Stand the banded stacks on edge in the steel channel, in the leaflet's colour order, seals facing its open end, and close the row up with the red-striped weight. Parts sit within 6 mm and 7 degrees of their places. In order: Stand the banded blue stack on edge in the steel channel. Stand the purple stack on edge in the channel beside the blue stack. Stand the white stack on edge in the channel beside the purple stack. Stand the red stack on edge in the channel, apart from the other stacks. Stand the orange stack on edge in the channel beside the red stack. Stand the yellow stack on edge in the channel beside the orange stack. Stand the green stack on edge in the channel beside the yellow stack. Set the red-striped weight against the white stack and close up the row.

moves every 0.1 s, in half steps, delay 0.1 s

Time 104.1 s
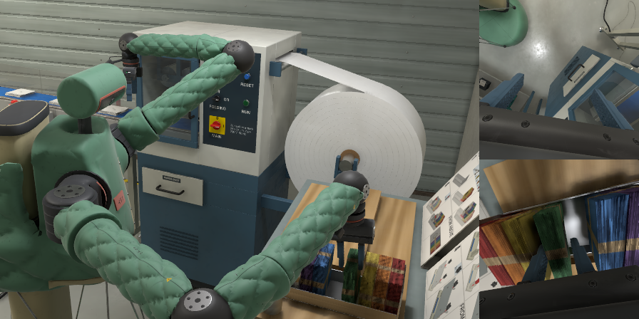C523 R574684515512599495408513537037e481655429 L393644754500600500499500600110e498584690

R494464501
R491442504
R484430503500506502536
R465432497502528502500e498472500
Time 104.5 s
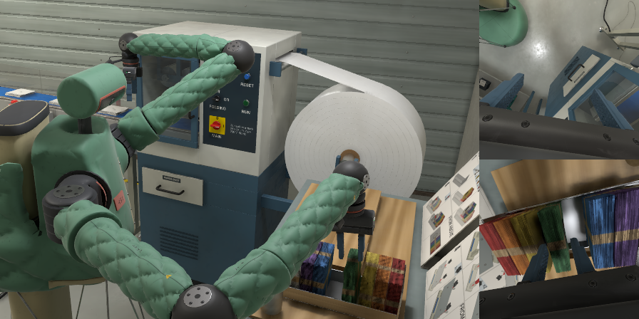C523 R573676515512599495408513537037e481653429 L393644754500600500499500600110e498584690

R445446489506550501500
R429462482509566502500
R426476481511572504500
R424486481509576504500
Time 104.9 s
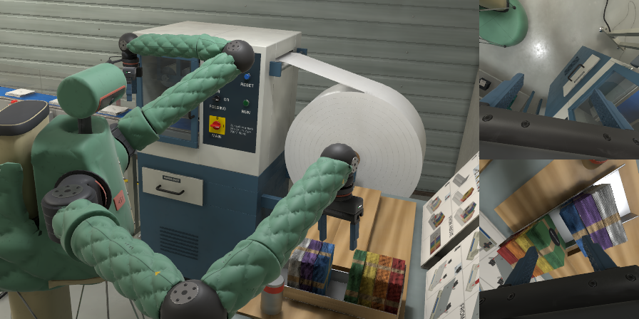C523 R559665512509600497434509574073e475649424 L393644754500600500499500600110e498584690

R424494481507578505500e461498469
R423500482507578505500
R423504482507578505500
R424510481506576507500
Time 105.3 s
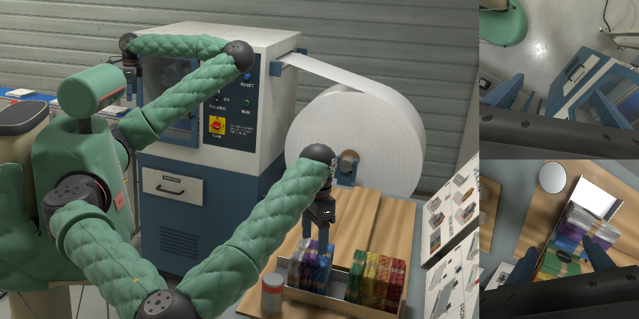C523 R546665509505600498476503597073e467648419 L393644754500600500499500600110e498585690

R425518481506574507500
R425524483503564505500
R427526483503550504500e449504472
R444520487501534504500e463504479
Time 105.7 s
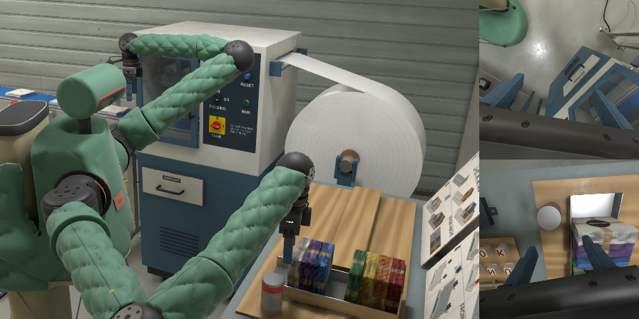C523 R530670506501600500526500597073e456651412 L393644754500600500499500600110e498585690

R463512491500518502500
R482506500500508502500
hold
R498496502500500500500
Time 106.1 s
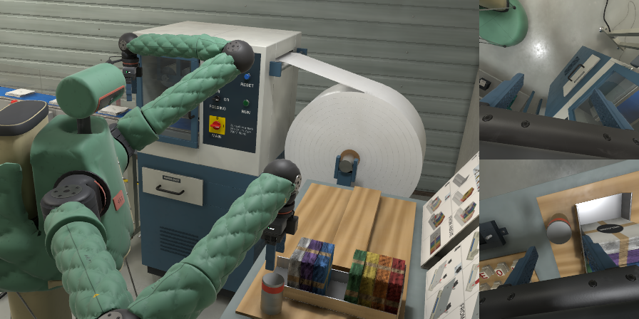C523 R524673504500600500538500593073e449651408 L393644754500600500499500600110e498585690

hold
R498498500
R498510500
R498524500
R498544502
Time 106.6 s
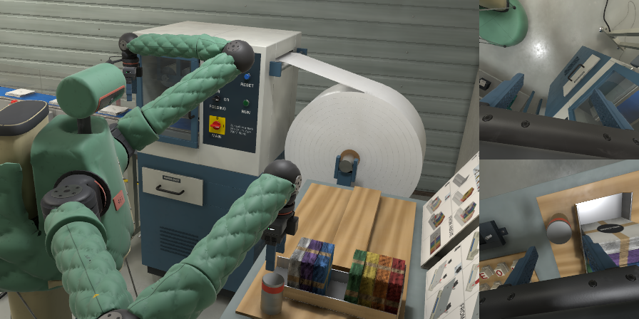C523 R524674504500600500538500593073e449652408 L393644754500600500499500600110e498585690

R498558502
R496562501
R496556501
R498552502
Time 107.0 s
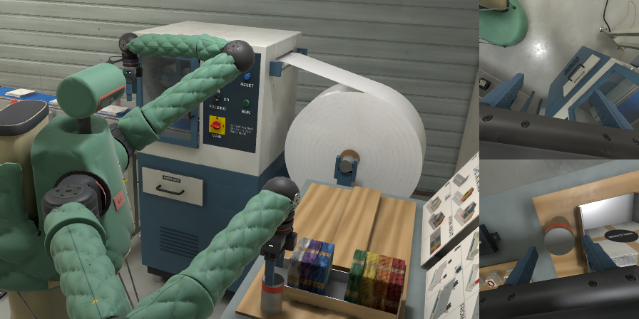C523 R524686504500600500537500593073e447655407 L393644754500600500499500600110e498585690

R498550502
R496540503e498506500
R498526500500500500460e502500502
R498512500500500500460e507506503
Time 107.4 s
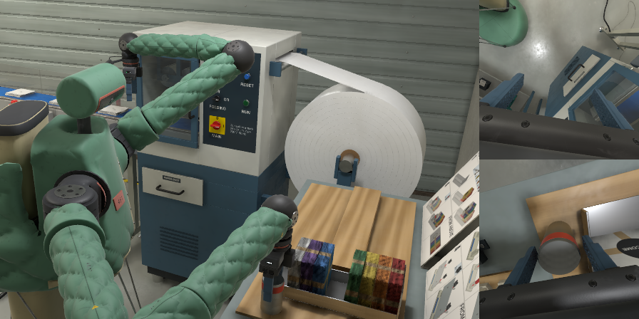C523 R523696504500600500537500593073e446658407 L393644753500600500499500600110e498585690

R498504502500500500460e507508503
R498498502500500500460
R498498502500500500490
R498498502500500498490
R498498500500500498490
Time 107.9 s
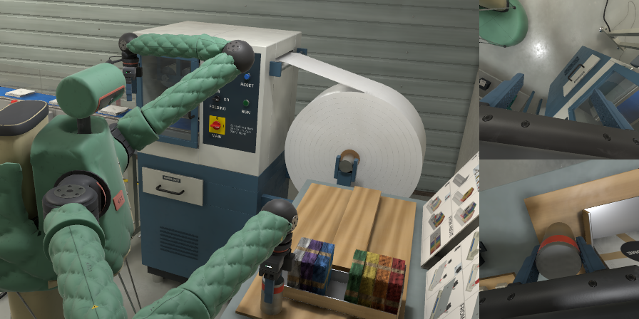C523 R524698504499600500538500593055e445659406 L393644753500600500499500600110e498585690

R498498500500500500500
hold
hold
R495486503
R489470504
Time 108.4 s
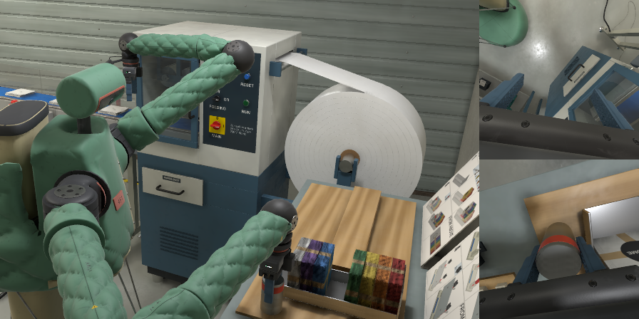C523 R524698504500600500538500593055e445659406 L393644754500600500499500600110e498585690

R481440508
R477414515
R482402530
R496418548
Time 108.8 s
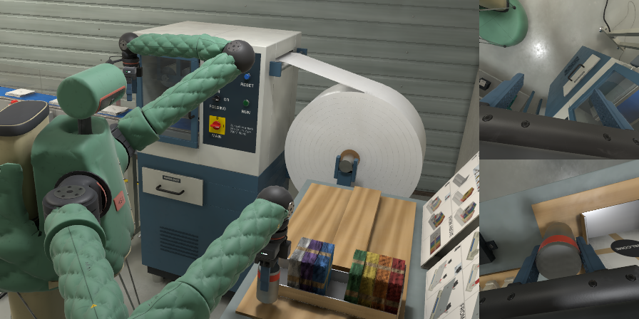C523 R520688506499600500538500593055e446657407 L393643753500600500499500600110e498584690

R514448569e576478541
R528476584e591484552
R533486589e594490558
R530490586e588494559
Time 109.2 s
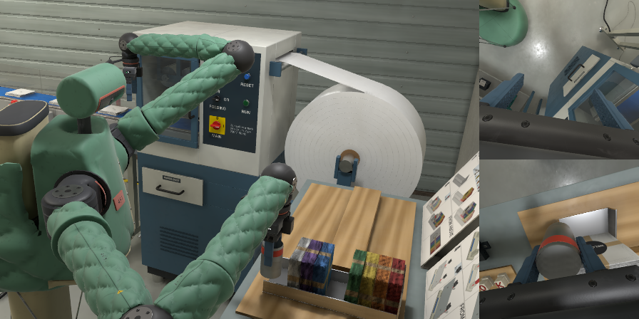C523 R524681520500600500538500593055e459652413 L393644754500600500499500600110e498585690

R522504567e565500546
R514524546e543510532
R507538521
R503540505
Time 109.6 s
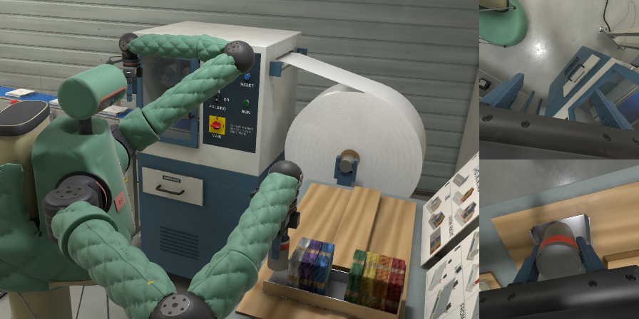C523 R530686533500600500538500593055e472653422 L393644754500600500499500600110e498585690

R502536498
R500522498
R498502500
hold
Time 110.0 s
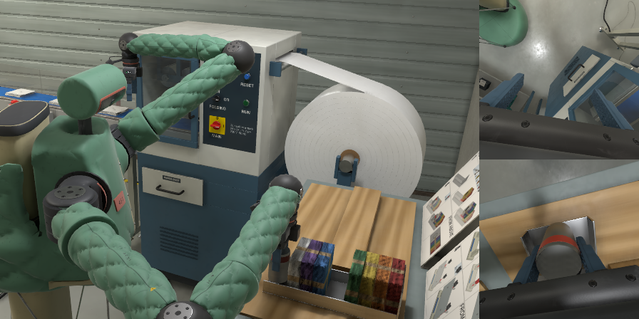C523 R530696532500600500537500593055e473657422 L393644753500600500499500600110e498585690

hold
R498486500
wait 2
R498488500
hold
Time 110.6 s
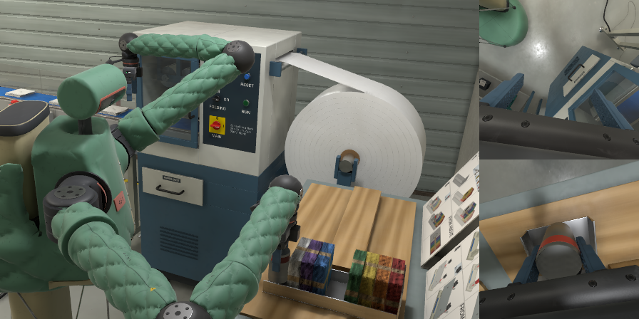C523 R530695532500600500537500593055e472657422 L393644754500600500499500600110e498585690

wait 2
R508490498
R515492495
R523492491
R525490491
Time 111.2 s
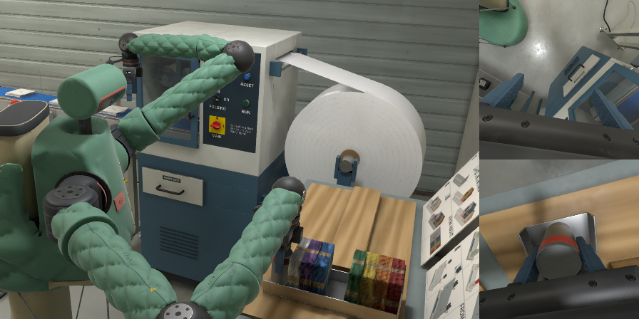C523 R533696531500600500538500593055e473658422 L393644754500600500499500600110e498585690

R527488490
R525486491
R527486490
R527486490
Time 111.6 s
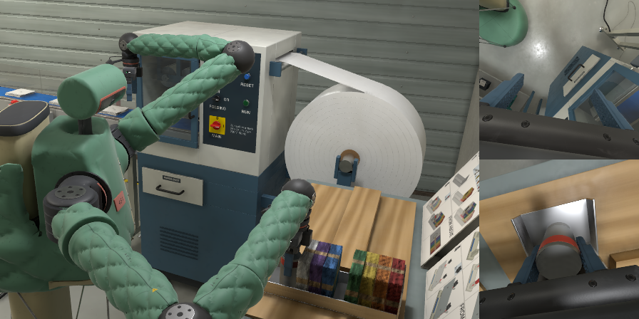C523 R539696529500600500537500593055e473658422 L393644754500600500499500600110e498585690

R525488493
R521488494
R517488494
R515488495e510494508
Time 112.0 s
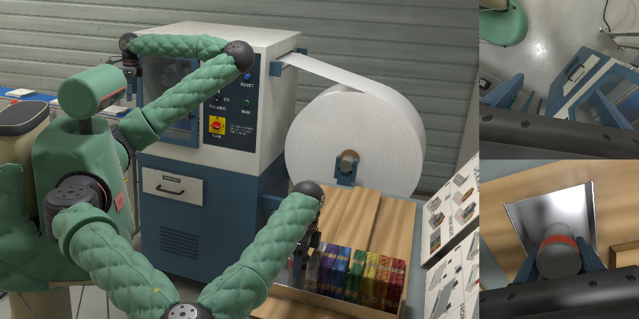C523 R544697526500600500538500593055e474659423 L393644754500600500499500600110e498585690

R508492498
R504504499500500500518
hold
hold
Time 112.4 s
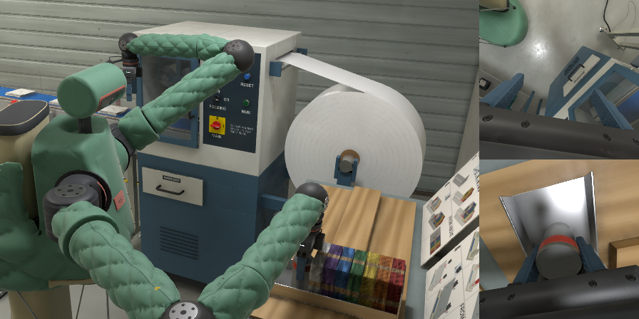C523 R546697526500600500537500593058e474658423 L393644754500600500499500600110e498584690

hold
hold
hold
hold
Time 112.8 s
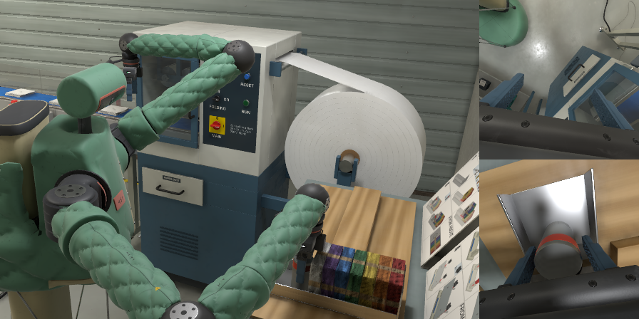C523 R546698526500600500537500593073e475658423 L393644754500600500499500600110e498584690

hold
hold
R498486500
R498468500
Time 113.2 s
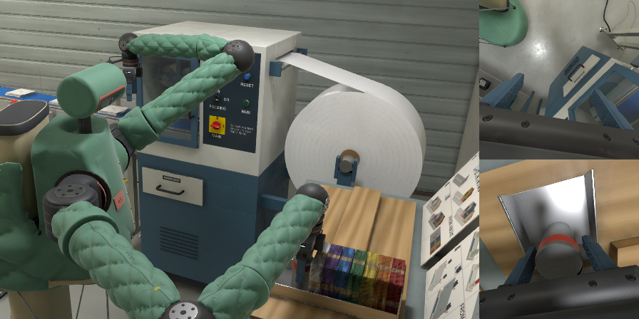C523 R546697526500600500537500593073e475658423 L393644754500600500499500600110e498584690

R498444500
R496424501
R494412499
R491404498e511462512
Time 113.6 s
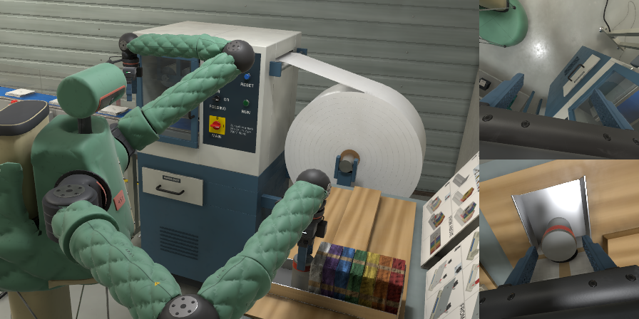C523 R546685526500600500537500593073e475655424 L393644754500600500499500600110e498584690

R484400493e503460505
R476400491e498462502
R473410489e494460499
R478420490e489450498
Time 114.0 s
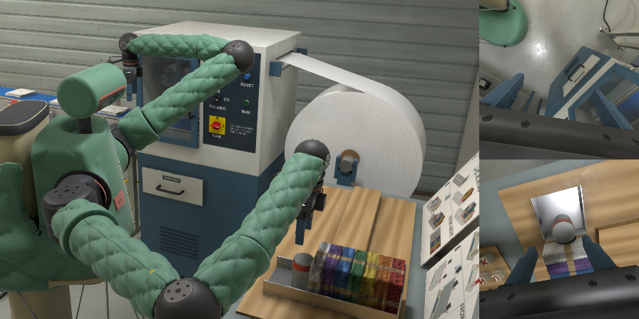C523 R542663524500600500537500593073e474644424 L393644754500600500499500600110e498585690

R484442493e492454502
R489464496
R494484499
hold
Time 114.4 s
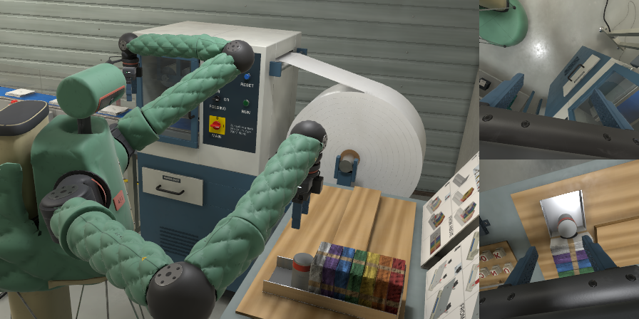C523 R540655523500600500537500593073e472638424 L393644754500600500499500600110e498585690

R498498500
hold
hold
hold
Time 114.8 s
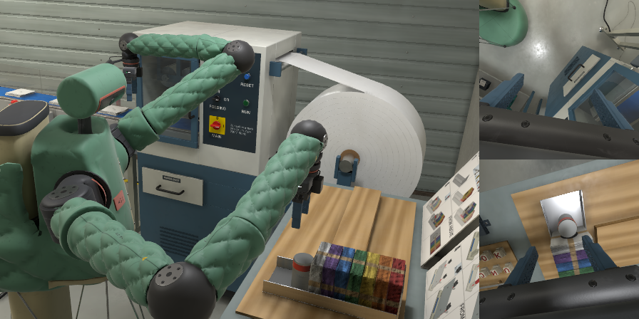C523 R540655523500600500538500593073e472638424 L393644754500600500499500600110e498585690

hold
hold
hold
hold
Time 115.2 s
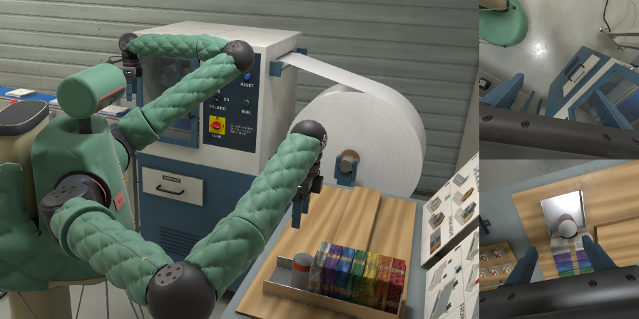C523 R540655523500600500538500593073e472638424 L393644754500600500499500600110e498585690

hold
hold
hold
hold
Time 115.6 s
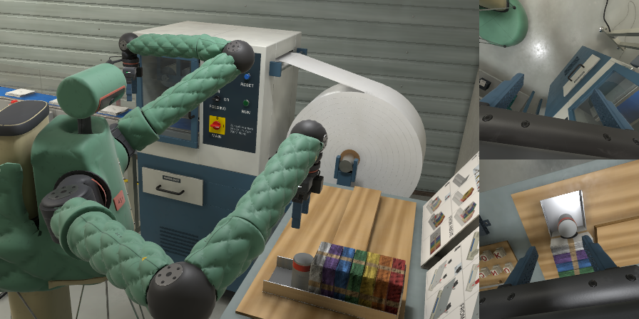C523 R540655523500600500538500593073e472638424 L393644754500600500499500600110e498585690

done
